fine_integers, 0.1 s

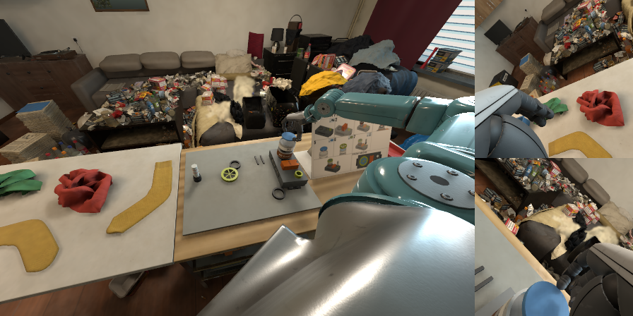R 373 -598 176, 2 4 -100, 94 -35 1, 34, tips 15 14 112, 15 80 112, 7 45 63. L 449 249 526, 0 0 -100, -100 0 0, 96, tips 15 12 123, 21 -106 124, 4 -106 125. Head -42 45. Camera 104 -54 595, 53 -47 -70, -67 -75 0
37273,-59835,17647,-25603,-17841,-627,3397,1510,1352,11167,1493,8029,11226,652,4470,6331,44939,24945,52621,22203,-22196,-30,9600,1521,1198,12310,2116,-10566,12424,409,-10620,12529,-7282,7773

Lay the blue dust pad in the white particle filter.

37197,-59770,16947,-25598,-17841,-611,1901,1517,1826,11093,1541,7607,11133,651,4415,6324,44952,24927,52619,22217,-22182,-30,9600,1521,1198,12310,2116,-10566,12424,409,-10620,12529,-7266,7774
